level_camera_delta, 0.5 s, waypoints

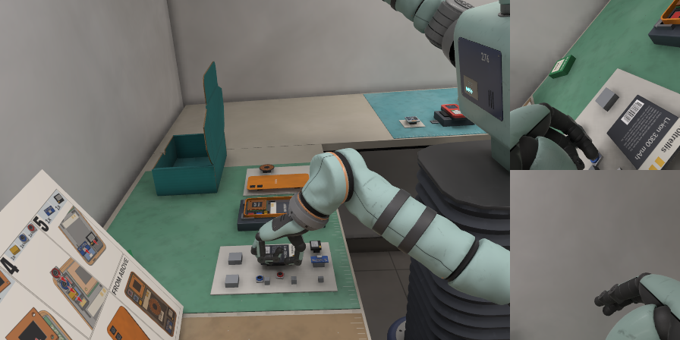R 82 31 889, -43 52 -74, -90 -17 40, 81, tips 13 -10 103, 18 89 104, 3 90 105. L 4 453 576, -1 100 0, 99 1 -15, 8, tips 14 -24 91, 15 -54 92, 5 -36 63. Camera 480, -3 42 90, 100 8 0

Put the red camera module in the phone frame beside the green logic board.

R500500501500500500500 L501525497500503499501t500500500i500500500m500500500
